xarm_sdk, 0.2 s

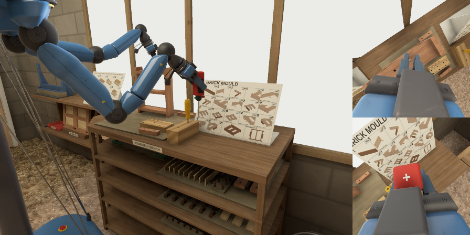R 651 -413 277, 67 -23 -70, -33 -95 0, 46. L 805 93 352, 36 -22 -91, -50 -86 0, 16. Base. Camera -122 -1107 455, 63 71 -30, 74 -67 -3
right.set_servo_cartesian([650.5, -413.0, 277.3, 179.9, -45.4, -19.0])
right.set_gripper_position(417)
left.set_servo_cartesian([805.1, 92.5, 352.5, 179.8, -25.1, -30.2])
left.set_gripper_position(146)
base.move(0.0, 0.0, 0.0)

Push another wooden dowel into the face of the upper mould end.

right.set_servo_cartesian([649.8, -412.9, 278.4, 179.9, -45.5, -19.0])
right.set_gripper_position(330)
left.set_servo_cartesian([804.9, 92.6, 353.0, 179.8, -25.1, -30.2])
left.set_gripper_position(2)
base.move(-0.1, 0.0, 0.0)
